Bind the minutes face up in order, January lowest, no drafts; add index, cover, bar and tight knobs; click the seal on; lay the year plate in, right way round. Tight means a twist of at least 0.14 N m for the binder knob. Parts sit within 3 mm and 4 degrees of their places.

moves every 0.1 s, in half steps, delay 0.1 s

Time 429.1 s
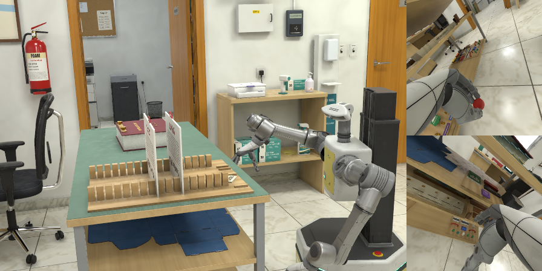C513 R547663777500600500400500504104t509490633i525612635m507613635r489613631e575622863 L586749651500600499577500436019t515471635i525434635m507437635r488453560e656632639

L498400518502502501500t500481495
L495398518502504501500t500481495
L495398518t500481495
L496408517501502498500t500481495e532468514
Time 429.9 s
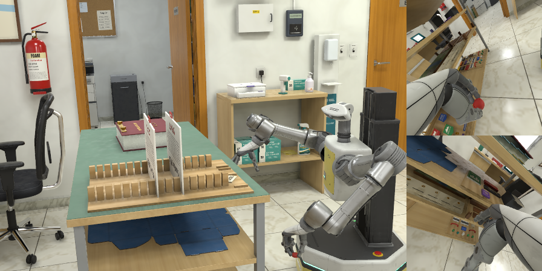C513 R547663777500600500400500504104t509490633i525612635m507613635r489613631e575622863 L584713658499600499575500434019t515471635i525434635m507437635r488453560e671613645

Lt499487497i499507498m500506497
Lt499487497
R502496501 L502496501t499486497
R502492501e499494497 L502492501t499486496e497498498
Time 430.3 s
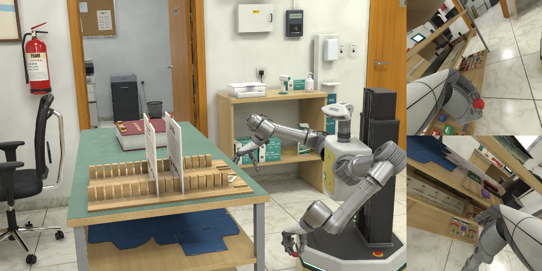C513 R547663777500600500400500504104t509490633i525612635m507613635r489613631e575622863 L584713658500600500575500434020t515472635i526434636m507437635r488453560e672613645

R502486501e498488499 L502486501t499486496i499506498e495490497
R501480503e498482499 L502478501t499486496e494484498
R501474503e499476497 L502472501t499486497e494478498
R502466501e499470497 L502466501t499486497e494472498
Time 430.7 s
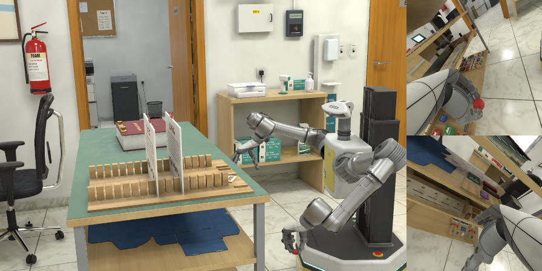C513 R546660777500600500400500504104t509490633i525612635m507613635r489613631e575619863 L584709658500600500575500434020t515472634i526434635m507437635r488453560e672611645

R502460501e499462497 L502460501t499486497e494466498
R502456501e499458497 L502456501t499486496e496462499
R502450501e499456497 L502450501t499486496e497458501
R502446501e499456497 L502446501t499486496e497458501
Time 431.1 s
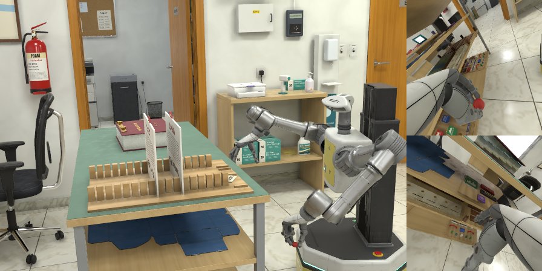C513 R546651777500600500400500504104t509490633i525612635m507613635r489613631e575611863 L585701658500600500575500434020t515472634i526434635m507437635r488453560e672603645

R502450501e499456497 L500448500t499486497e498460499
R502454501e499458497 L499452502t499486497e497460498
R502454501e499458497 L501454503t499486497e496460499
R502458501e499460497 L502458501t499486497e494462498
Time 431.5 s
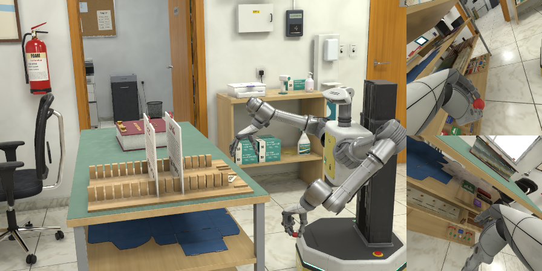C513 R546640777500600500400500504104t509490633i525612635m507613635r489613631e575601863 L584690658500600500575500434020t515472634i526434635m507437635r488453560e672593646

R502460501e498462499 L502458501t499486497e495462497
R502454501e498458499 L502454501t499486497e497460498
R503452502e501456498 L502450501t498486496e496458499
R503456502e501458498 L502454501t498486496e496460499
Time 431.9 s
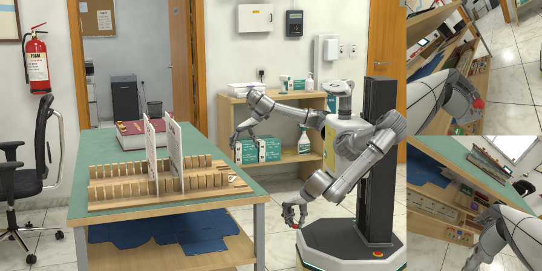C513 R546631777500600500400500504104t509490633i525612635m507613635r489613631e575592863 L584681658500600500575500434020t515472635i526434635m507437635r488453560e672583646

R501460503e499462497 L502460501t498486496e495464497
R501456503e499460497 L502458501t498486497e495462497
R502456501e499460497 L502456501t498486497e495460497
R502454501e499458497 L502454501t498486497e496460499
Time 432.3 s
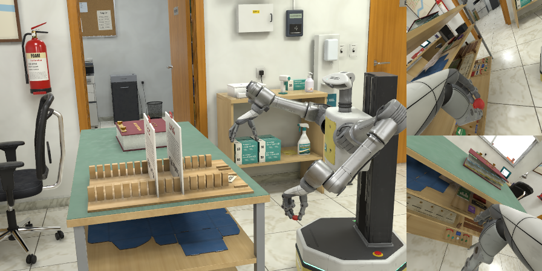C513 R546622777500600500400500504104t509490633i525612635m507613635r489613631e575583863 L584672658500600500575500434020t515472634i526434635m507437635r488453560e672574646

R502456501e499460497 L502454501t498486497e496462499
R503458502e499462497 L502456501t498486496e497464498
R503460502e499462497 L502458501t498486496e495464497
R502460501e499462497 L502458501t498486496e494462498
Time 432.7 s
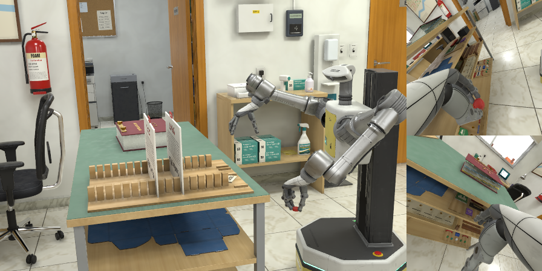C513 R546612777500600500400500504104t509490633i525612635m507613635r489613631e575574863 L584662658500600500575500434020t515472635i526434635m507437635r488453560e672565646

R502460501e499462497 L502460501t498486497e494464498
R502458501e499462497 L502458501t498486497e495464497
R502454501e499460497 L502456501t498486497e497462498
R503456502e499460497 L502456501t498486497e497462498
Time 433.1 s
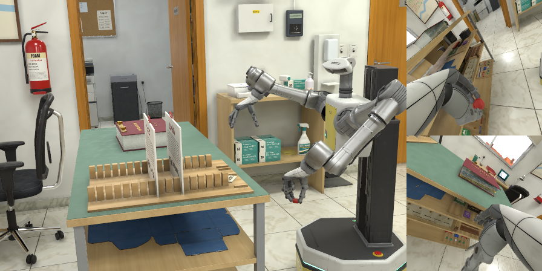C513 R546604777500600500400500504104t509490633i525612635m507613635r489613631e575565863 L584654658500600500575500434020t515472635i526434635m507437635r488453560e672556646

R503456502e499460497 L503454502t498486497e496462499
R501458503e499462497 L501456503t498486497e496462499
R502460501e499464497 L501460503t498486496e494464498
R502462501e499464497 L502462501t498486496e495466497
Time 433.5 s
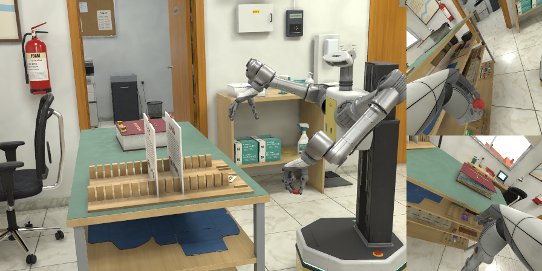C513 R546595777500600500400500504104t509490633i525612635m507613635r489613631e575556863 L584645658500600500575500434020t515472635i526434635m507437635r488453560e672547646

R502460501e499462497 L503458502t498486496e497464498
R503458502e499460497 L503456502t498486497e497464498
R503458502e499462497 L502456501t498486497e495464497
R502458504e498462499 L502458501t498486497e492464497
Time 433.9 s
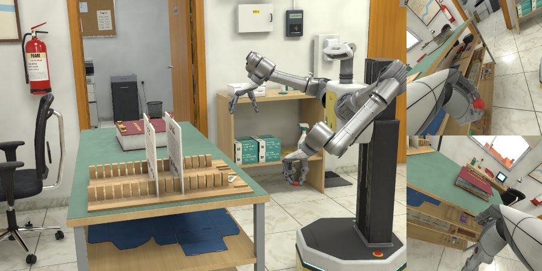C513 R546586777500600500400500504104t509490633i525612635m507613635r489613631e575547863 L584636658500600500575500434020t515472635i526434635m507437635r488453560e672539646

R501458503e499460497 L502458501t498486497e494462498
R502456501e499460497 L502456501t498486497e494462498
R503456502e499460497 L502454501t498486496e497462498
R503456502e499460497 L502456501t498486496e495462497
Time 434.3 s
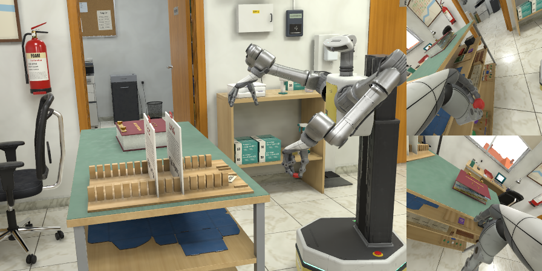C513 R546577777500600500400500504104t509490633i525612635m507613635r489613631e575538863 L584627658500600500575500434020t515472635i526434635m507437635r488453560e672530646

R502456501e499460497 L503458502t498486496e494462498
R502460501e498462496 L503460502t498486497m500507497e494464498
R503462502e499464497 L502460501t498486497e495466497
R503466502e498466499 L502464501t498486497e493468496
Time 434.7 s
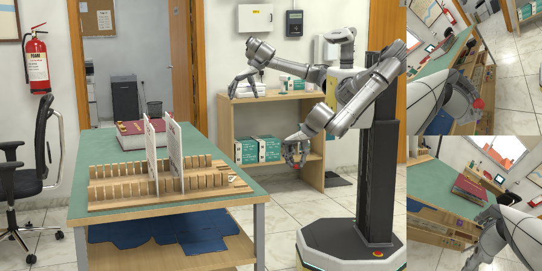C513 R546569777500600500400500504104t509490633i525612635m507613635r489613631e575529863 L584619658500600500575500434020t515472635i526434635m507437635r488453560e672521646

R503472502e497470498 L502470501t498486496e491470496
R502478501e498478496 L502478501t498486496e492480497
R501484503e499488497 L502484501t498486496e495490497
Lt498486497
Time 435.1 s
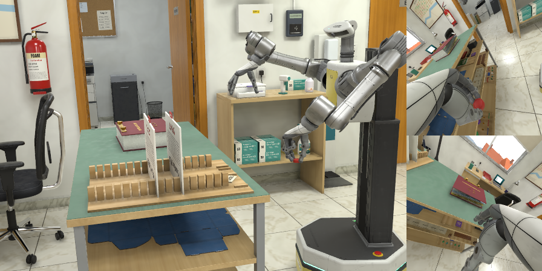C513 R546563777500600500400500504104t509490633i525612635m507613635r489613631e575523863 L584613658500600500575500434020t515472634i526434635m508437635r488453560e672514645

Lt498486497
Lt498486497
Lt498486497
Lt498486497
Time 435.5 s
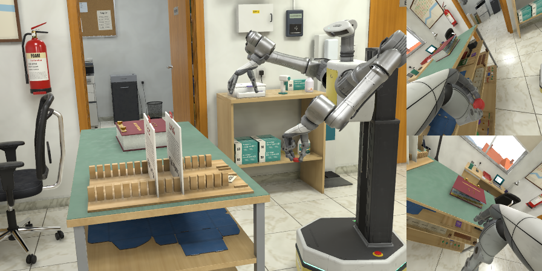C513 R546563777500600500400500504104t509490633i525612635m507613635r489613631e575522863 L584613658500600500575500434020t515472635i526434635m508437635r488453560e672513645

Lt498486496
R503492502 L503492502t498486496
R503484502e499486497 L503484502t498486496e494488498
R503472502e499474497 L503472502t498486497e492476497
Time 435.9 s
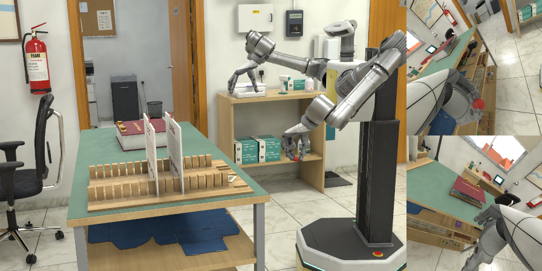C513 R546562777500600500400500504104t509490633i525612635m507613635r489613631e575522863 L584612658500600500575500434020t515472634i526434635m508437635r488453560e672513645

R503460502e498464496 L501460503t498486497e494466498
R503450502e501458496 L501450503t498486497e497462501
R502446501e501456496 L502446501t499486497e500460500
R502454501e499458497 L503452502t499486497e497462498
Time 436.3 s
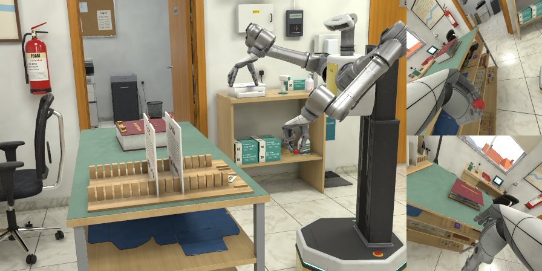C513 R546553777500600500400500504104t509490633i525612635m507613635r489613631e575514863 L584603658500600500575500434020t515472635i526434635m508437635r488453560e672505646

R502456501e499458497 L503454502t499486497e494460498
R503456502e499460497 L502454501t499486497e494460498
R503456502e499460497 L502454501t499486497e494462498
R503456502e499460497 L502454504t499486496e495462497
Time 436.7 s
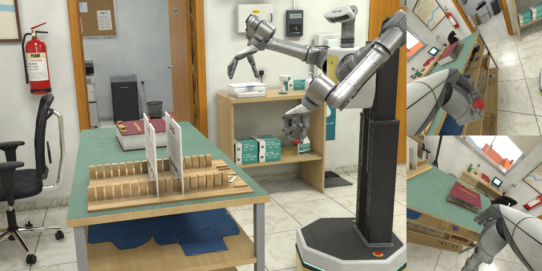C513 R546544777500600500400500504104t509490633i525612635m507613635r489613631e575505863 L584594657500600500575500434020t515472635i526434635m508437635r488453560e672496646

R503456502e499460497 L503456502t499486496m499507497e495462497
R503456502e499460497 L502456501t499486496e494462498
R502458501e499462497 L502458501t499486497e494464498
R501460503e499462497 L503460502t499486497e495466497
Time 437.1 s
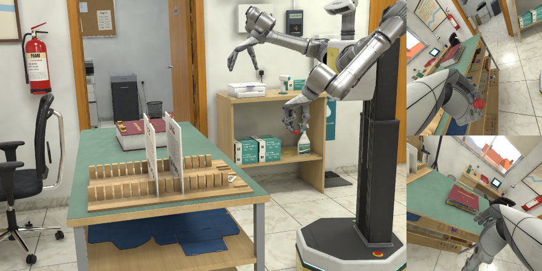C513 R546534777500600500400500504104t509490633i525612635m507613635r489613631e575495863 L584584658500600500575500434020t515472634i526434635m507437635r488453560e672487646

R502460504e499462497 L503460502t499486497e495464497
R503458502e499462497 L502458504t499486497e492464497
R503458502e498462496 L502456504t499486497e494464498
R503462502e498464496 L502460501t499486497e493466496
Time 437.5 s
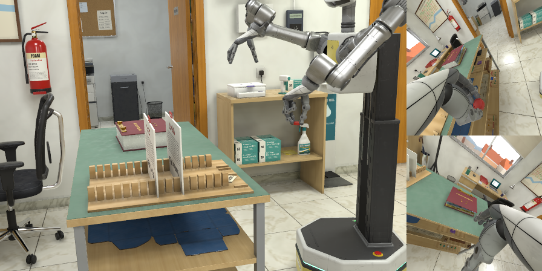C513 R546526777500600500400500504104t509490633i525612635m507613635r489613631e575487863 L584576658500600500575500434020t515472635i526434635m507437635r488453560e672478646

R503472502e497470498 L502470501t499486497e490470493
R503484502 L502484501t499486497e491484496
Lt499486497
Lt499486497
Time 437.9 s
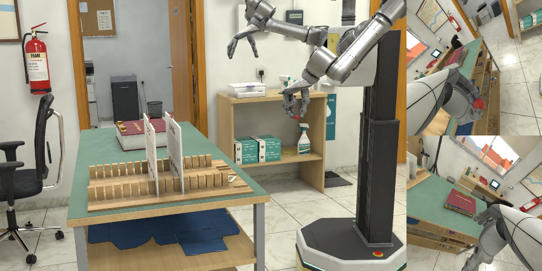C513 R547521777500600500400500504104t509490633i525612635m507613635r489613631e575480863 L584571658500600500575500434020t515472635i526434635m507437635r488453560e671471645

Lt499486497
Lt499486496
Lt499486496
Lt499486496 B502500500
Lt499486497 B506500499
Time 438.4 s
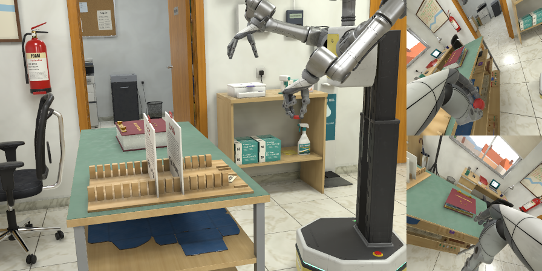C513 R546521777500600500400500504104t509490633i525612635m507613635r489613631e575480863 L584571658500600500575500434020t515472635i526434635m507437635r488453560e672471645

Lt499486497 B513499497
Lt499486497 B520499496
Lt499486497 B526498495
Lt499486497 B532498493
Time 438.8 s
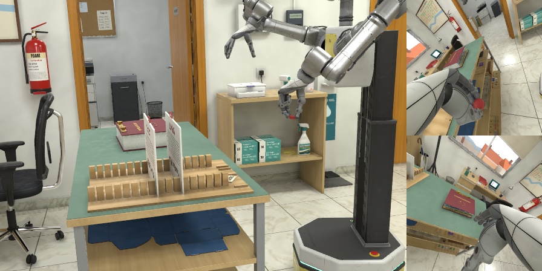C513 R542521779500600500400500505104t509490633i525612635m507613635r489613631e570481864 L579571659499600500575501434020t515472635i526434635m507437635r488453560e665472646

Lt499486497 B538498492
Lt499486497 B543497492
R502498501 Lt499486497 B547497491
Lt499486497 B551497490
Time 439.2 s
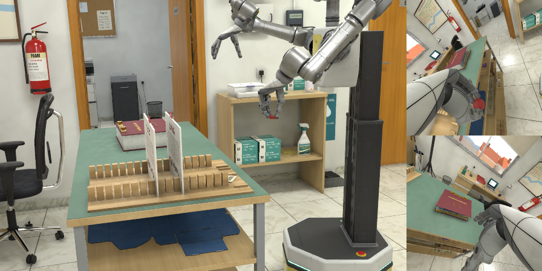C513 R525521784500600500400500507104t509490633i525612635m507613635r489613631e556481869 L559571663500600500573500432020t515472635i526434635m507437635r488453560e646472648

Lt499486496 B554496489
Lt499486496 B556496488
Lt499486496 B558496488
Lt499486497 B559496488
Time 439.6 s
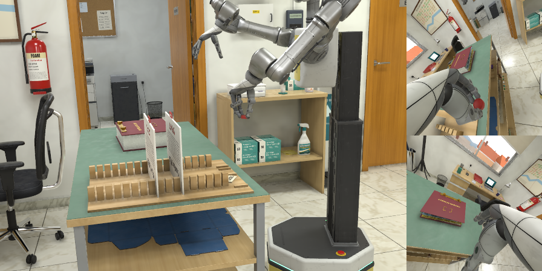C513 R502521792500600500401500511104t509490633i525612635m507613635r489613631e535480876 L532571670500600500571500429020t515472635i526434635m507437635r488453560e618471652

Lt499486497 B559496488
Lt499486497 B558496488
Lt499486497 B557496489
Lt499486497 B554497489
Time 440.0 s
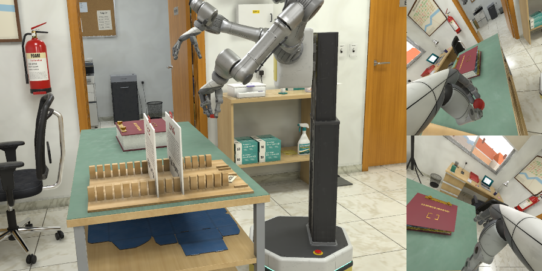C513 R476521801500600500401500514104t509490633i525612635m507613635r489613631e513480884 L502571679500600500568500427020t515472635i526434635m507437635r488453560e588471658

Lt499486497 B551497490
Lt499486497 B548497490
Lt499486497 B544497491
Lt499486497 B539497492
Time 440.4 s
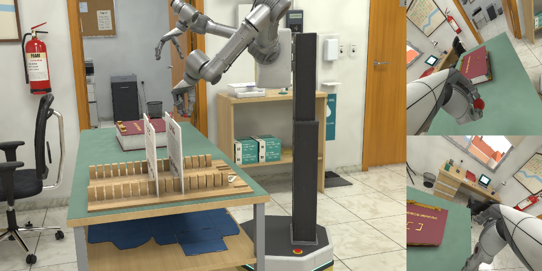C513 R454521810500600500402500517104t509490633i525612635m507613635r489613631e494480892 L476571687500600500566500425020t515472635i526434635m507437635r488453560e562471664

Lt499486496 B533498494
Lt499486496 B527498495
Lt499486496 B521499495
Lt499486497 B515499497
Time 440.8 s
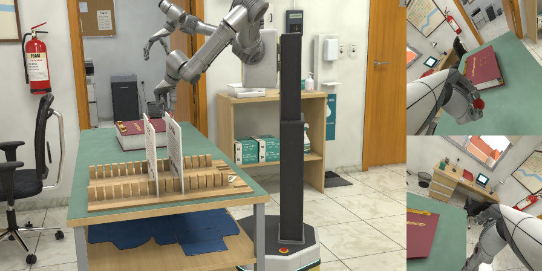C513 R440521817501600500402501519104t509490633i525612635m507613635r489613631e481480897 L459571693500600500564500424020t515472635i526434635m507437635r488453560e545471668

Lt499486497 B508500498
Lt499486497
Lt499486497
Lt499486497
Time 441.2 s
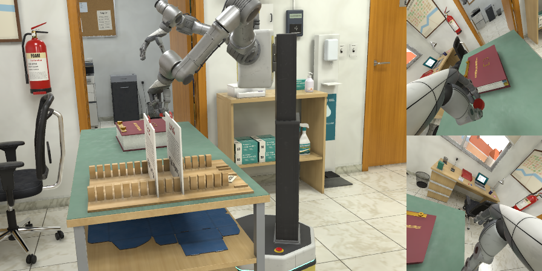C513 R436521819500600500402500520104t509490633i525612635m507613635r489613631e478480899 L454571695500600500564500423020t515472635i526434635m507437635r488453560e539471669

Lt499486497
Lt499486497
Lt499486497
Lt499486497
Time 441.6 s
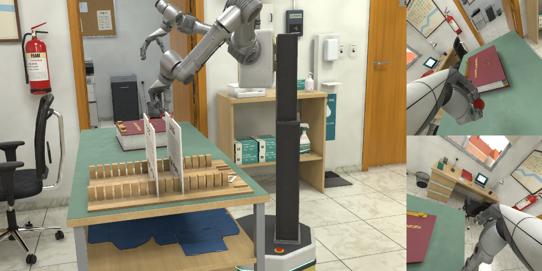C513 R436521819500600500402500520104t509490633i525612635m507613635r489613631e478480899 L455571695500600500564500423020t515472635i526434635m507437635r488453560e539471669

Lt499486496
Lt499486496
Lt499486496
L492500512500508500500t499486497
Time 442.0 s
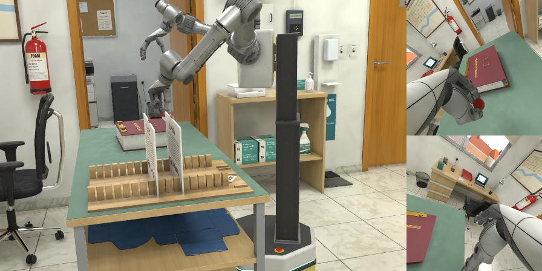C513 R436521819500600500402500520104t509490633i525612635m507613635r489613631e478480899 L455571695500600500564500423020t515472635i526434635m507437635r488453560e539471669

L470504533500526500500t498486497
L450506556500544500500t498486497
L436510570498556499500t499485497i498507498
L429510575498562499500t499483496i498508498m499508497
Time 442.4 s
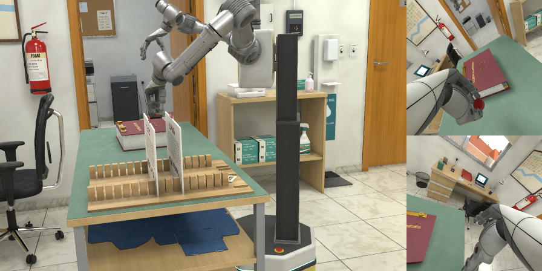C513 R436521819500600500402500520104t509490633i525612635m507613635r489613631e478480899 L449572701499600500549501413020t515472635i526434635m507438635r488453560e531477667

L427510579500564500500t499482495i498509497m499509496
L429508580500564500500t499481495
L429508580500564500500t499481495e369584544
L429508580500562500500t499481495e368568563
